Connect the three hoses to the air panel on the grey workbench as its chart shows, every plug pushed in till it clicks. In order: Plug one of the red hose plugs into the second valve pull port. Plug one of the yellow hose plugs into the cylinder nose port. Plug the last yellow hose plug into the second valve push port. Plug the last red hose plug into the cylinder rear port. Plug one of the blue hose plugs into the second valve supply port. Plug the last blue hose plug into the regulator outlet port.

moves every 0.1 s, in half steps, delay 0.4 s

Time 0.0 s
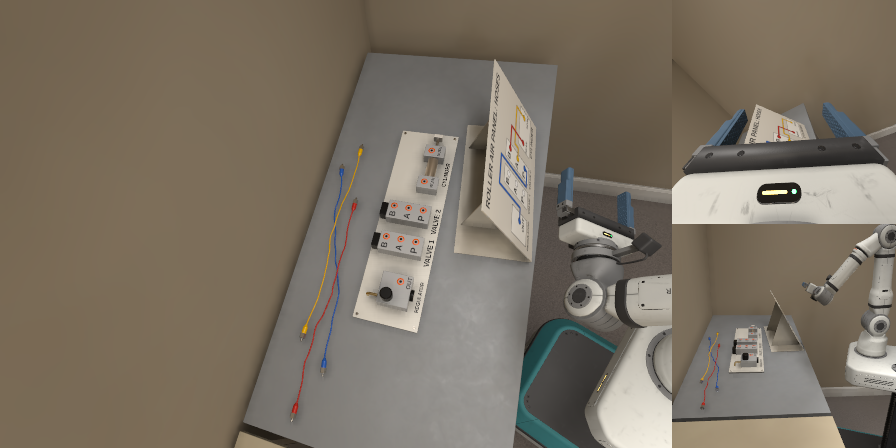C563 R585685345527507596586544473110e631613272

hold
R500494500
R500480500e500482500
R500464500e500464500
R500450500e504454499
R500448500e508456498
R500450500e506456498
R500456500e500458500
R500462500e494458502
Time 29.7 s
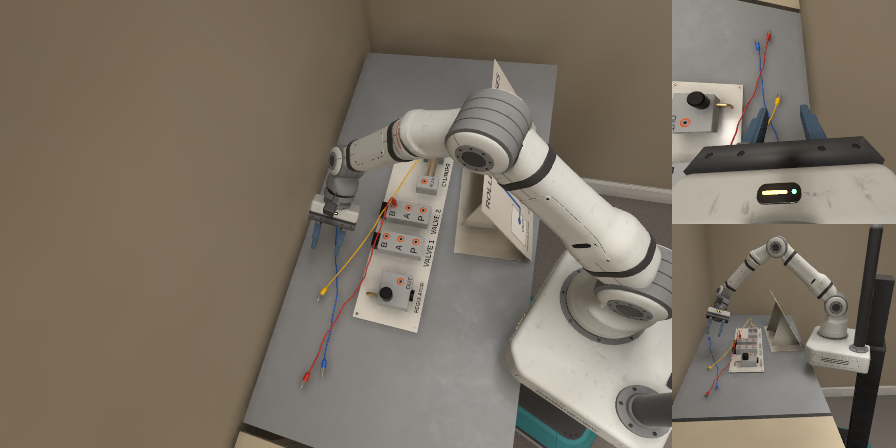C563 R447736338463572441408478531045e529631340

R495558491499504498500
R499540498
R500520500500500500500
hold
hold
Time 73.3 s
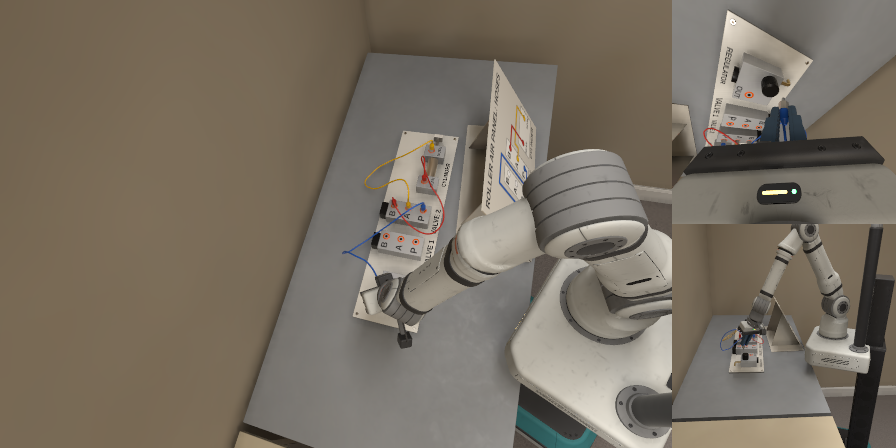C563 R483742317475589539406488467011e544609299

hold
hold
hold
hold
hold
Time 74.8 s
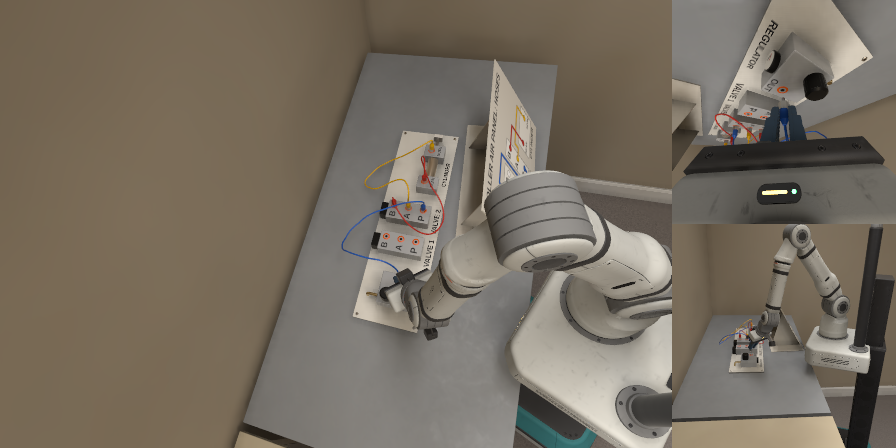C563 R493752327476581554408500460011e535616298

R500506500
R500506500
R500506500
hold
hold
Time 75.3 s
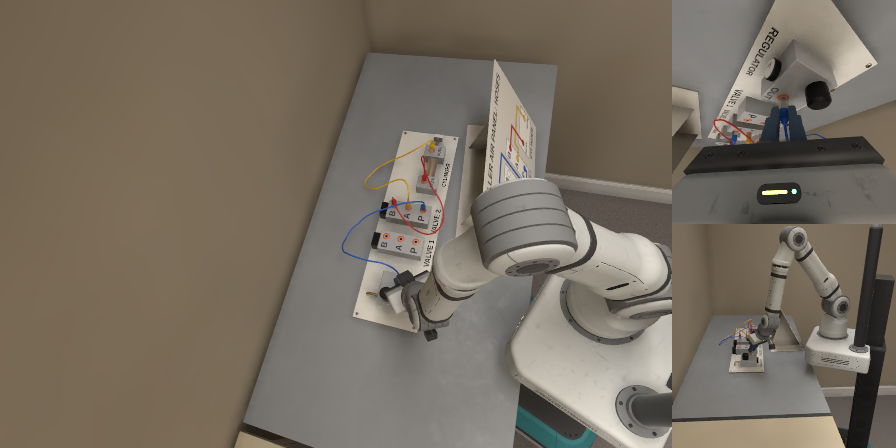C563 R493756327476581554408500460012e531618298

R502508499
R502512501
R502516501
R502518501
R502520501
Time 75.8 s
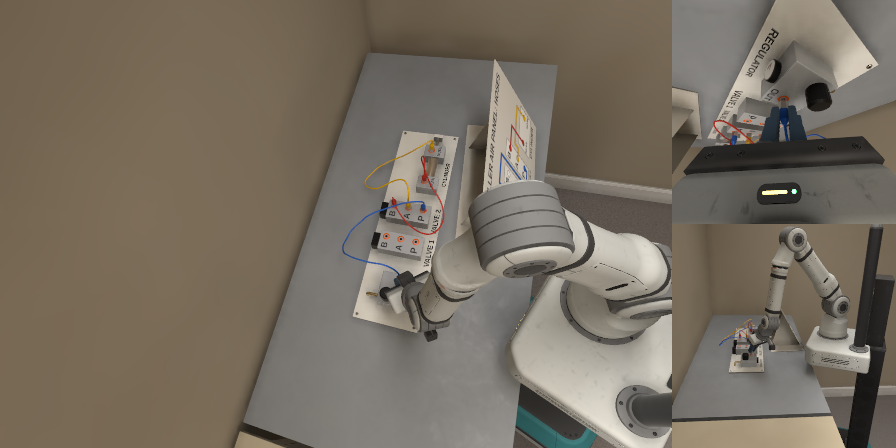C563 R493756327476581554408500460011e531619298

R502522501
R502516499497500497500
R502514499
R502506499
R502500499
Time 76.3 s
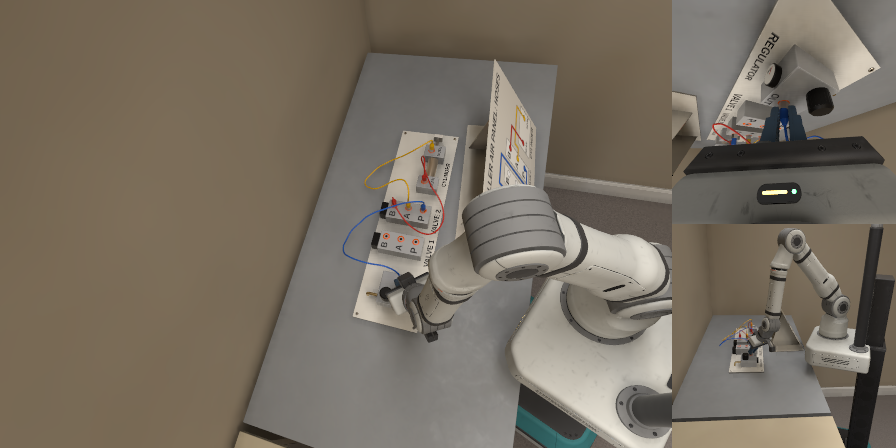C563 R493758327475580555408499460012e529621297

hold
R502498499
hold
hold
R504498499500500500512
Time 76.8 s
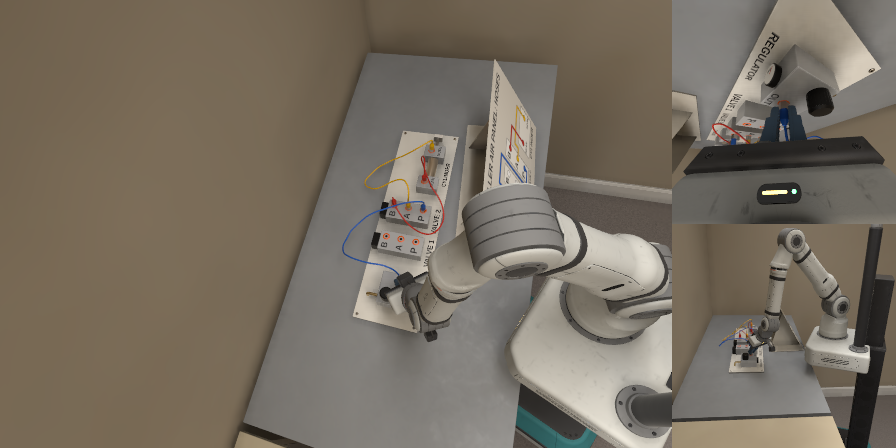C563 R493758327476581554408500460011e529620298

hold
hold
R500500500
hold
hold
hold
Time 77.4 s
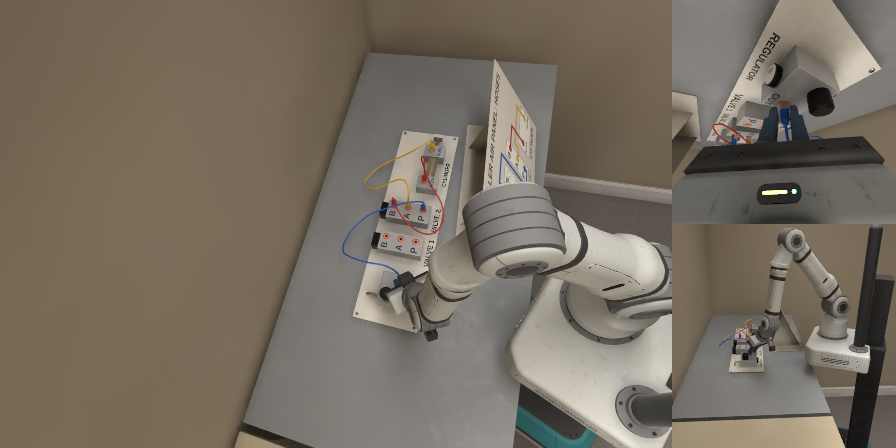C563 R493758327476581554408500460020e529620298

R503484491
R508464479
R513438465
R517420459
R517408459495500497500
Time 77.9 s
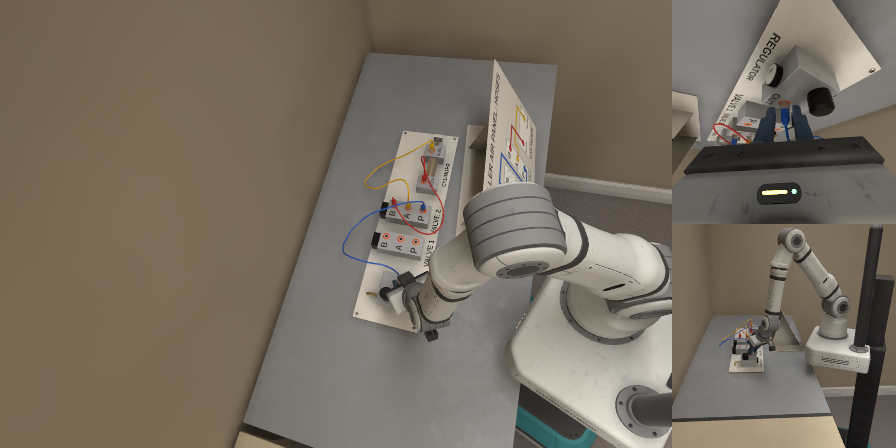C563 R493758327476581554408500460023e529620298

R516402462490500495540
R513398465486500494540
R512398471486500494540
R508406479486500496539
R506420486490502495500
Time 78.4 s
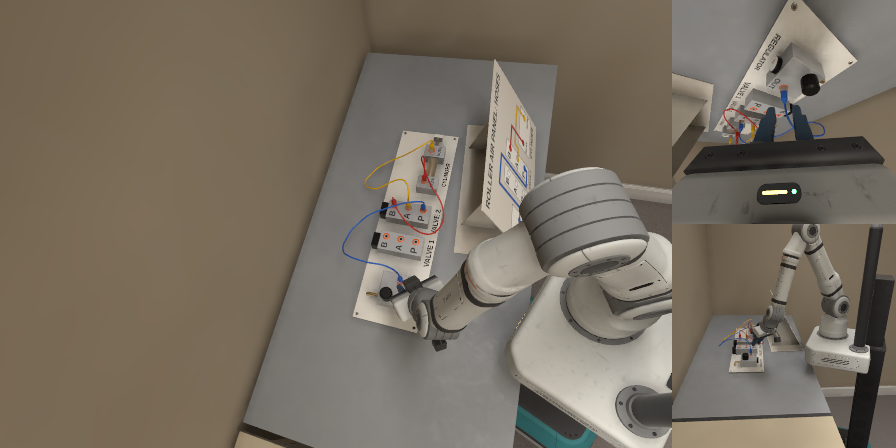C563 R497742319477582553408500460023e547608294

R502438493494502495500
R501456496497500497500
R500476500
hold
hold
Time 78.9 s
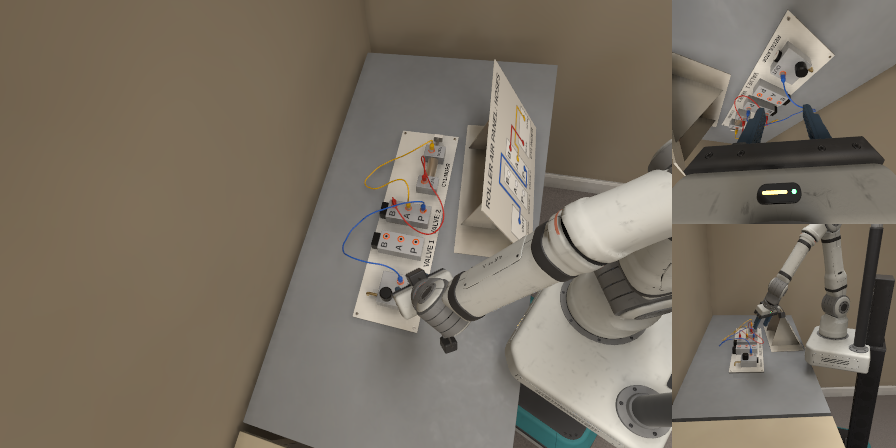C563 R500718312481588543408500460058e574598298

R500500500
hold
hold
hold
hold
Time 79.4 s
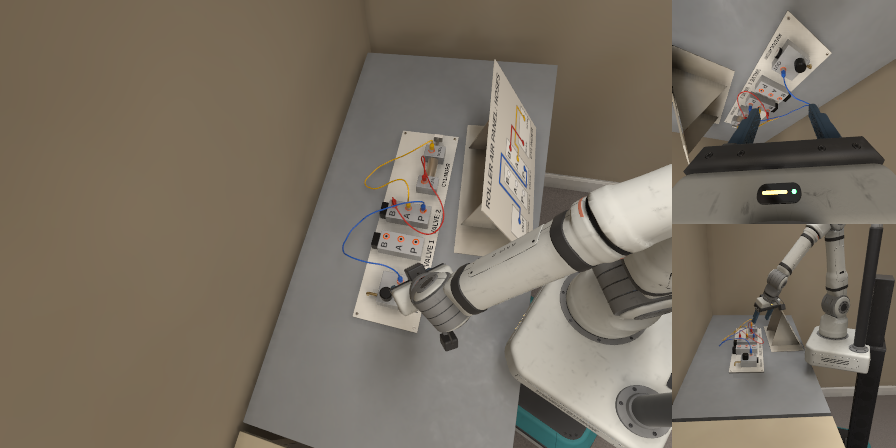C563 R500712312482589542408500460070e579597299

hold
hold
hold
hold
hold
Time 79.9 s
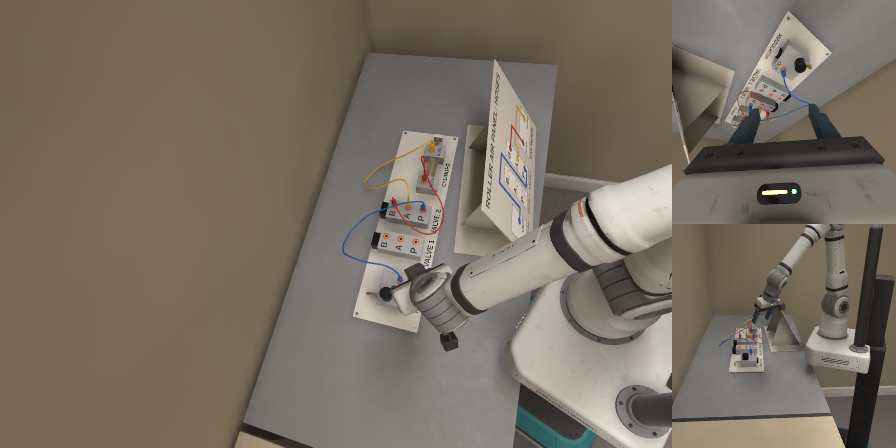C563 R500712311482589542408500460070e579597299

hold
hold
hold
hold
hold
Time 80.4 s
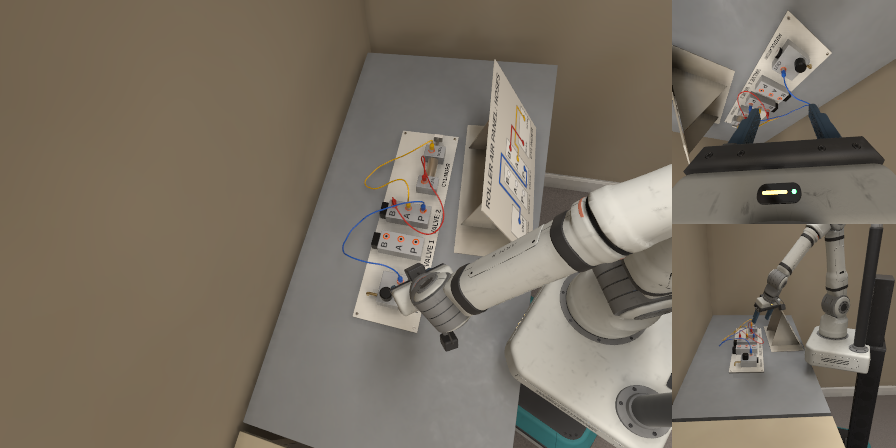C563 R500712312482589542408500460070e579597299

done
